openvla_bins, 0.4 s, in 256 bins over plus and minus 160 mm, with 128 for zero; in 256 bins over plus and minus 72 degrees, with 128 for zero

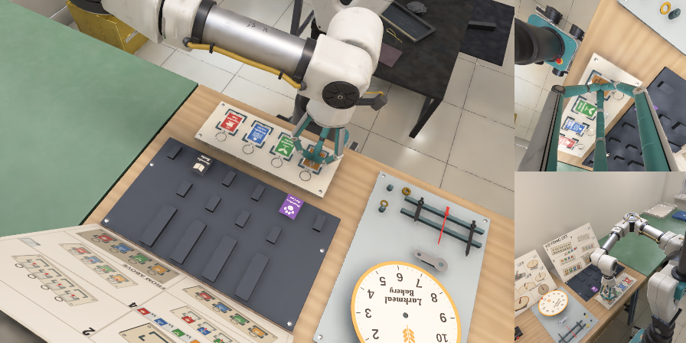R 123 -34 743, -4 50 87, -46 76 -46, 1, tips 0 -6 198, 5 4 198, -7 4 198. Camera 644, 4 -50 -87

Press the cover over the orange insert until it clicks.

128 122 116 128 128 128 0 128 128 128 128 128 128 128 128 128
